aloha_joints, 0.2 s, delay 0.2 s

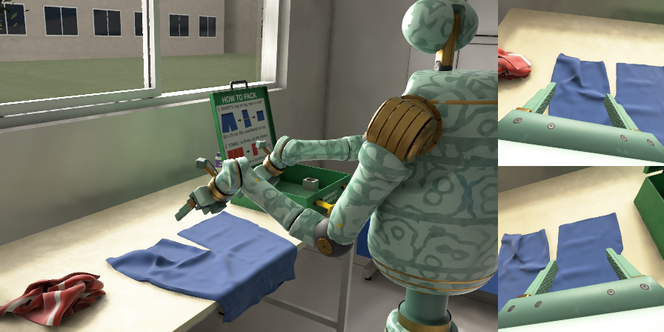R joints 57 20 -69 83 44 -83 85, 610 -96 187, 67 0 -74, 2 -100 1, 91. L joints 24 -10 1 95 16 -82 13, 600 188 195, 73 -2 -69, -11 -99 -9, 90. Torso joints 452. Base. Camera -238 1140 684, 55 -79 -27, -82 -57 3
[0.426, -0.179, 0.024, 1.653, 0.272, -1.438, 0.225, 0.82, 1.002, 0.349, -1.209, 1.452, 0.763, -1.444, 1.483, 0.83, 0.452, 0.000, 0.000, 0.000]

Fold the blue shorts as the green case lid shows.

[0.542, -0.184, 0.006, 1.459, 0.204, -1.377, 0.399, 0.82, 1.010, 0.316, -1.213, 1.372, 0.695, -1.369, 1.488, 0.83, 0.452, 0.000, 0.000, 0.000]
